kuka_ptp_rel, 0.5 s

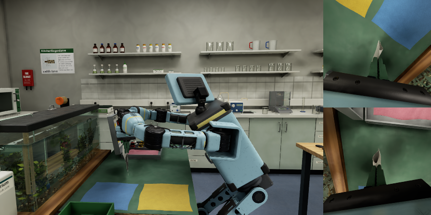R joints 129 8 -85 52 91 -98 -63, 647 -77 166, 1 0 -100, -95 -31 -1, 2. L joints 127 17 -82 73 92 -100 -16, 595 85 167, 0 -1 -100, 95 31 0, 2. Torso joints 332. Base. Camera 310 1296 579, 6 -99 -12, -100 -6 -1

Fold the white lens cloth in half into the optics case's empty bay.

R: PTP_REL {A1 0.56, A2 0.09, A3 1.00, A4 2.77, A5 -1.21, A6 -0.77, A7 -15.79}
R: GRIP(0.0)
L: PTP_REL {A1 0.17, A2 2.47, A3 2.05, A4 13.96, A5 2.23, A6 -1.08, A7 30.22}
L: GRIP(5.3)
